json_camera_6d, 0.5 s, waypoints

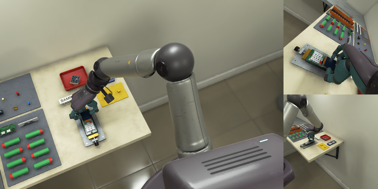R -219 85 1162, 3 61 79, -91 35 -24, 19, tips 17 23 107, 17 69 108, 7 45 64, -10 42 57, -22 42 52. Base. Camera 1089, 3 -50 -87
{"arm": {"position": [-0.219, 0.085, 1.162], "rotation": [0.419, 0.713, -0.562, -0.907, 0.347, -0.237], "gripper": 0.019, "thumb": [0.017, 0.023, 0.107], "index": [0.017, 0.069, 0.108], "middle": [0.007, 0.045, 0.064], "ring": [-0.010, 0.042, 0.057], "little": [-0.022, 0.042, 0.052]}, "base": [0.000, 0.000, 0.000]}

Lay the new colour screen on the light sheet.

{"arm": {"position": [-0.219, 0.086, 1.165], "rotation": [0.419, 0.713, -0.562, -0.907, 0.351, -0.231], "gripper": 0.003, "thumb": [0.016, 0.027, 0.105], "index": [0.018, 0.062, 0.106], "middle": [0.007, 0.044, 0.064], "ring": [-0.010, 0.043, 0.056], "little": [-0.021, 0.041, 0.052]}, "base": [0.000, 0.000, 0.000]}
